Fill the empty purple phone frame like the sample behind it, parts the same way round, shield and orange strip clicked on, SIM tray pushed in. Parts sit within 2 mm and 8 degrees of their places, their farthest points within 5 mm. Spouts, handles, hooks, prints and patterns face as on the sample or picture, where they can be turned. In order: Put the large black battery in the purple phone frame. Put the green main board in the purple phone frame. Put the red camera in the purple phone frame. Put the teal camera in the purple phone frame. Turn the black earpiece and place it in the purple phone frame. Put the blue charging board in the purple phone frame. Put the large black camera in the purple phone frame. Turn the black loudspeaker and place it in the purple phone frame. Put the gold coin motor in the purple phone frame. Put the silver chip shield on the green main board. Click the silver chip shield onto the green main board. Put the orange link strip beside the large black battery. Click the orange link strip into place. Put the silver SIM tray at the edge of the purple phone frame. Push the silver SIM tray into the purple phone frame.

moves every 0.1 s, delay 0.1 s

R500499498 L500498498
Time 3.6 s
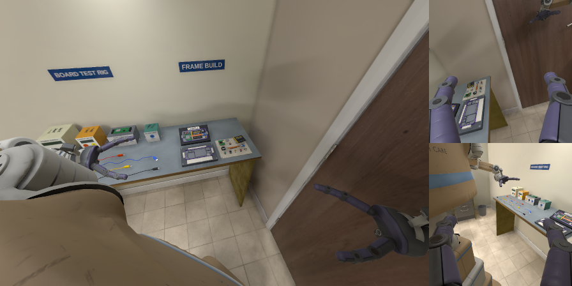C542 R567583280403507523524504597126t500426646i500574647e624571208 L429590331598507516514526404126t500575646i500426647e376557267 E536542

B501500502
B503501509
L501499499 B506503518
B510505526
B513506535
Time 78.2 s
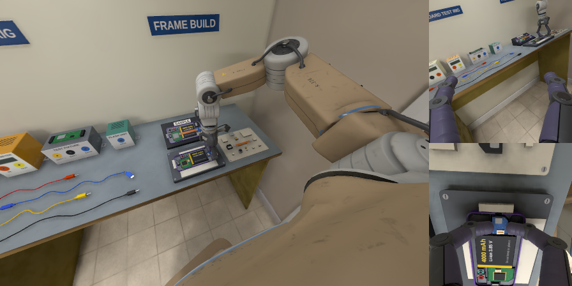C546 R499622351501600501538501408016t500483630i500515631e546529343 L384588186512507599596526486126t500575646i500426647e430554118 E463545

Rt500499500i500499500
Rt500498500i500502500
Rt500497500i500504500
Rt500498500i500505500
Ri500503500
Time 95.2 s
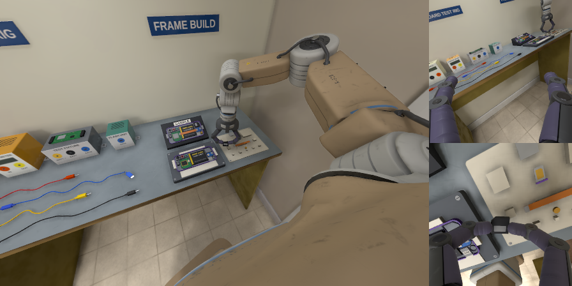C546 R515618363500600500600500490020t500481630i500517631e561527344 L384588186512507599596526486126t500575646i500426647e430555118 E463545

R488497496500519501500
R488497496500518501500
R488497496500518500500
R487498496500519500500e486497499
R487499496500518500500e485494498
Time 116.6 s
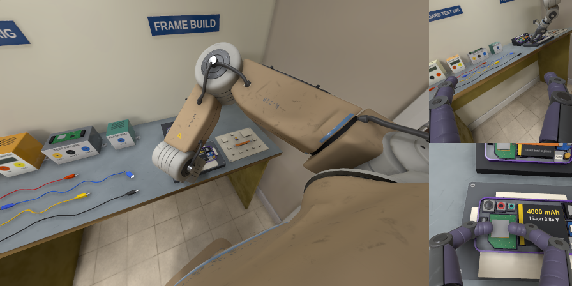C546 R471621341474573563592500538019t500482630i500517631e508529324 L385588186512507599596526486126t500575646i500426647e431555118 E463545

Rt500498500i500502500
Rt500496500i500504500
Rt500497500
hold
hold
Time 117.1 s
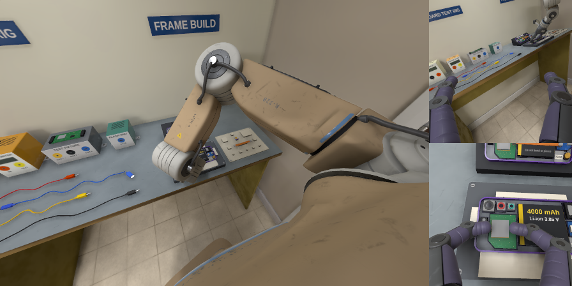C546 R471621341474573563592500538025t500479630i500520631e508529324 L385588186512507599596526486126t500575646i500426647e431555118 E463545

Ri500500499
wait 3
R502497499
R502495499t500505500i500495500
hold
Rt500504500i500495500
Rt500503500i500495500
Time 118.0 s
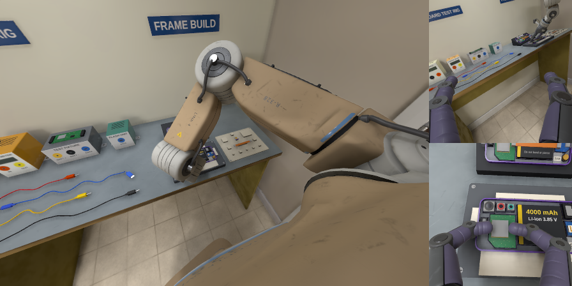C546 R471620340474573563592500538018t500483630i500517630e508528324 L385588186512507599596526486126t500575646i500426647e431555118 E463545

Ri500495500
Rt500503499i500495500
Rt500504500i500495500
Rt500504500i500495500
Rt500504500i500495500
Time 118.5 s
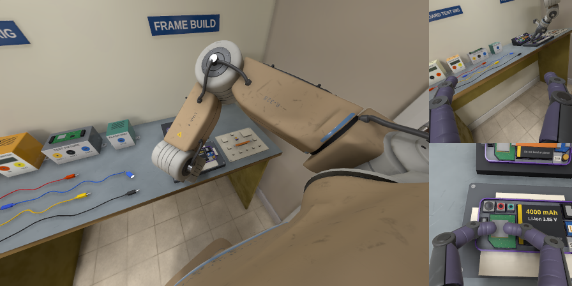C546 R471620340474573563592500538007t500487630i500510630e508528324 L385588186512507599596526486126t500575646i500426647e431555118 E463545

Rt500504500i500495500
Rt500504500
Rt500504500
Rt500501499i500497499
Rt500502498i500495497
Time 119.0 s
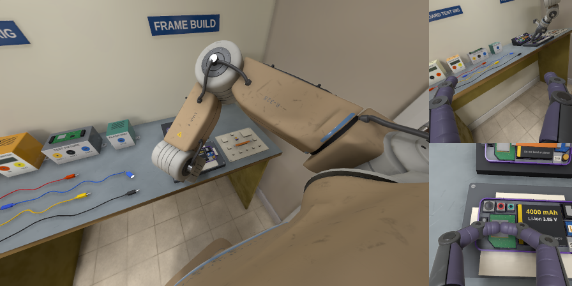C546 R471620340474573563592500538000t500492630i500505631e508528324 L385588186512507599596526486126t500575646i500426647e431555118 E463545

hold
R501500500
R501502500i500496498
R501503499
R501503499t500501499
R501503500t500504498i500492496
R501504500t500510494i500484489
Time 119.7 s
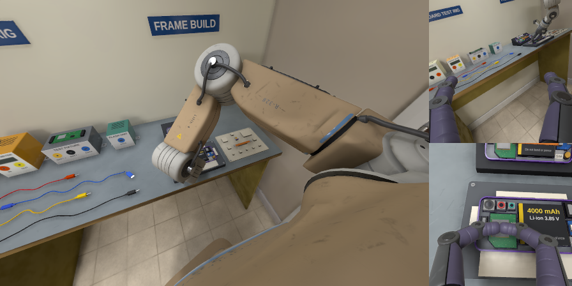C546 R471622340474573563592500538000t500492630i500505631e508529324 L385588186512507599596526486126t500575646i500426647e431555118 E463545

Rt500515489i500477481
Ri500477481
Ri500477482
hold
R502502499
R502497499
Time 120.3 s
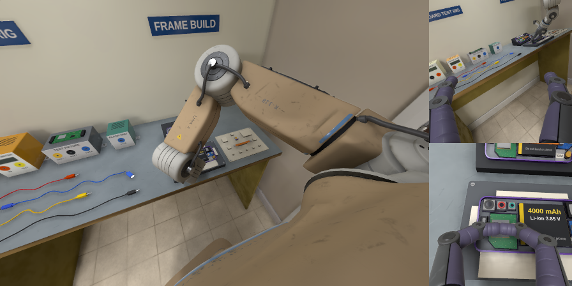C546 R471622341474573563592500538000t500494628i500504629e508530324 L384588186513507599596526486126t500575646i500426647e430555118 E463545

R502491500499501500500t500514491i500478484e498490496
R503489501499504500500t500509494i500485489e498486495
R505491501497508499500t500499499i500499498e500488497
R509492504494512498500t500492501i500510501e501487497
R514493507493515498500t500492501i500511501e505485500
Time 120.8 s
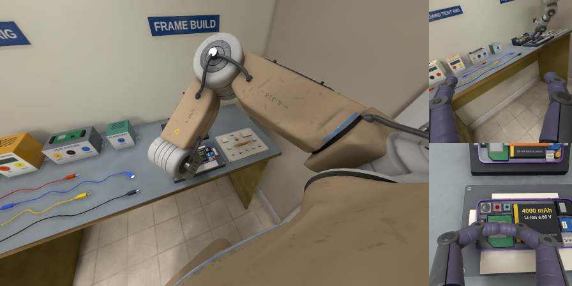C546 R473619341480576562595500530000t500492629i500505629e508525323 L385588186512507599596526486126t500575646i500426647e430555118 E463545

R521493510492517499500e511488506
R526494512492518499500
R529495513492517499500
R530495514492517500500
R530496514492517501500
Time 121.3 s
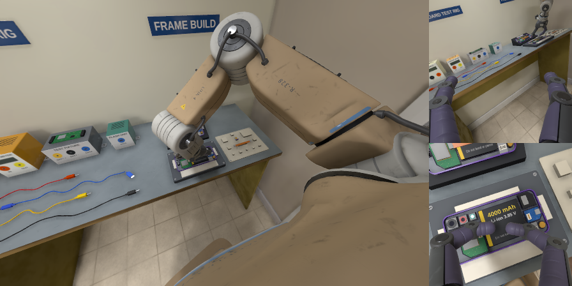C546 R486616347500585553600501498014t500485630i500515630e515519327 L385588186512507599596526486126t500575646i500426647e431555118 E463545

R530497514492517501500
R530498514492517501500
R530498514492517501500
R530499514492517502500
R531500514492517503500
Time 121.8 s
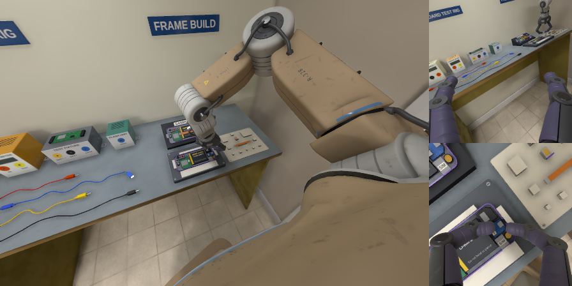C546 R502615354513592537594500466014t500485630i500515630e531518336 L384588186513507599596526486126t500575646i500426647e430555118 E463545

R531500514493517504500
R532500514493517504500
R532500515493517504500
R531501515494517504500
R531502514494517505500
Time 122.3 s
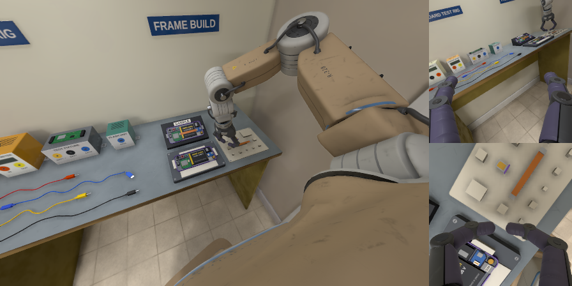C546 R519616362515597519578500438014t500485630i500515630e551519342 L384588185513507599596526486126t500575646i500426647e430555118 E463545

R531503513494517506500
R531505513495517506500
R528506512496517506500
R523506510496517507500
R518507508496516507500
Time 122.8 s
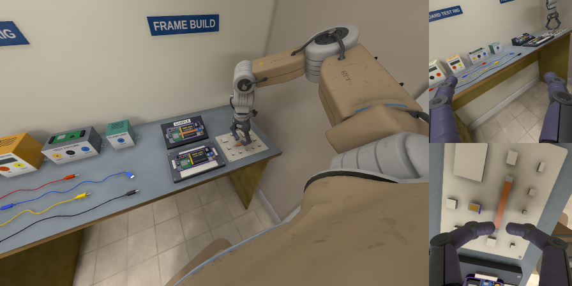C546 R534619368507600505554500416014t500485630i500515630e569524342 L384588185513507599596526486126t500575646i500426647e430555117 E463545

R511506505497513505500
R506505502498510504500
hold
hold
hold
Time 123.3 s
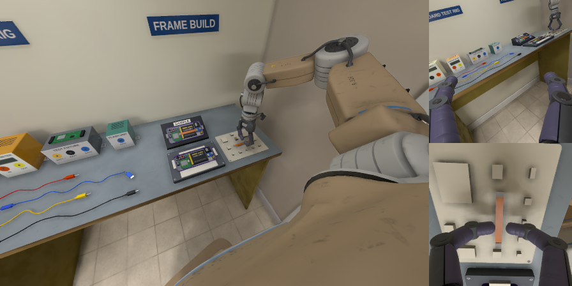C546 R538622370500600500537500407014t500485630i500515630e576528342 L384588185512507599596526486126t500575646i500426647e430555117 E463545

R500501500
R501503500e500506501
R501505500e502508501
R501506500e501507501
R501505500e500505501
R501503500
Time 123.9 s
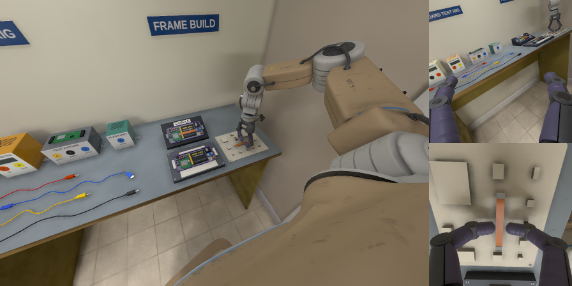C546 R538625370500600500538500407014t500485630i500515630e576530342 L384588185512507599596526486126t500575646i500426647e430555117 E463545

hold
hold
Rt500506500i500495500
hold
Rt500505500
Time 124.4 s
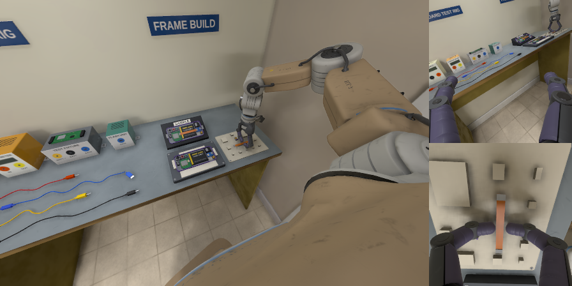C546 R538626370500600500538500407011t500486630i500514630e576531342 L384588185512507599596526486126t500575646i500426647e430555117 E463545

Rt500504500i500495500
Rt500500499i500498499
Ri500497498
Rt500502498i500495497
Ri500496498
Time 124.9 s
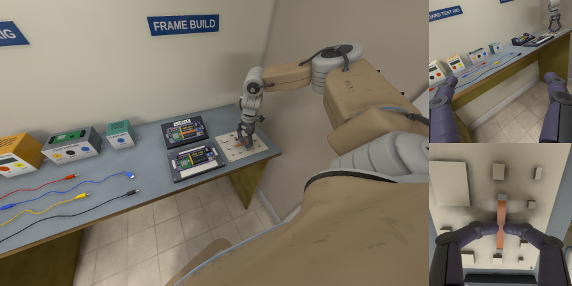C546 R538626370500600500538500407005t500489630i500511631e576531342 L384588186512507599596526486126t500575646i500426647e430555118 E463545

hold
hold
R500496499
R500493499
R499491499
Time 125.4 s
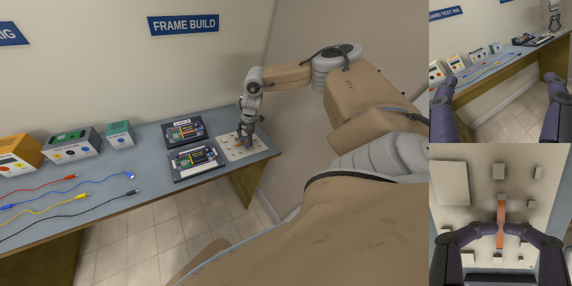C546 R538625370500600500538500407005t500489630i500511631e576531342 L384588185512507599596526486126t500575646i500426647e430555117 E463545

R496490497
R488488494
R480487490
R471488485
R463490481
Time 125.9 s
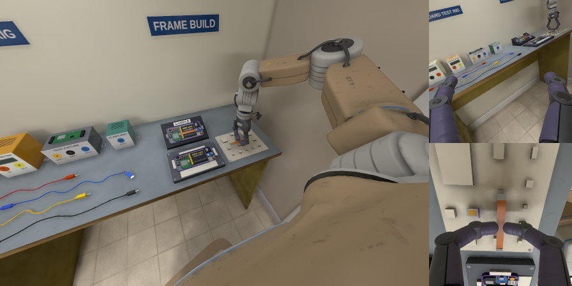C546 R531619367500600500538500407005t500489630i500511631e574529342 L384588185512507599596526486126t500575646i500426647e430555117 E463545

R459493479
R456495478
R457496479
R457498478
R457500479e459498496
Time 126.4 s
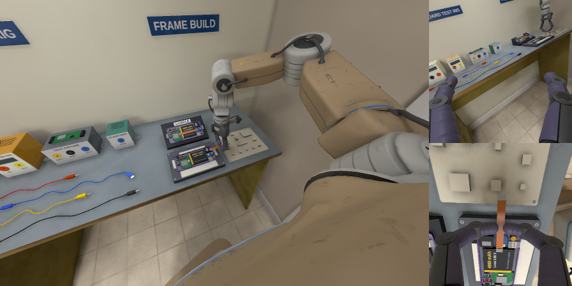C546 R507617356501600500538500407005t500489630i500511631e557527344 L384588185512507599596526486126t500575646i500426647e430555118 E463545

R461501480
R467503483
R474504487
R484505492
R492505495
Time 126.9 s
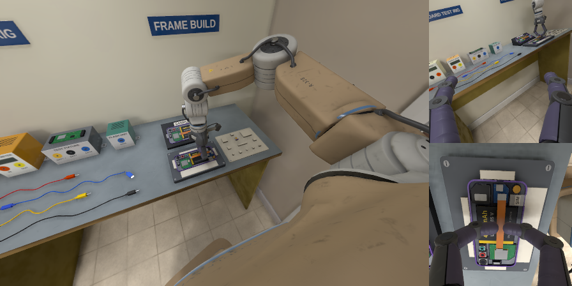C546 R488619347501600500538500407005t500489630i500511631e538528341 L384588185512507599596526486126t500575646i500426647e430555118 E463545

R497502498
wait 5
R502499500
hold
hold
hold
R502500500
R502501500
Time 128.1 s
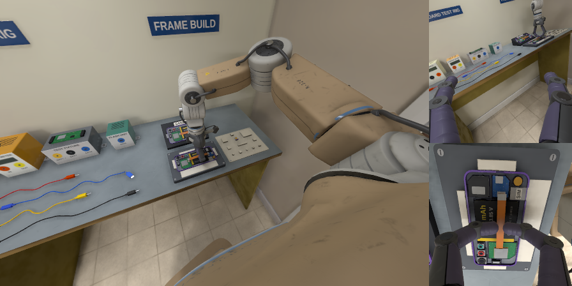C546 R487620346500600500538500407005t500489630i500511631e536529341 L384588185512507599596526486126t500575646i500426647e430555118 E463545

R501503500
R501504500
R501503500
R501501500
hold
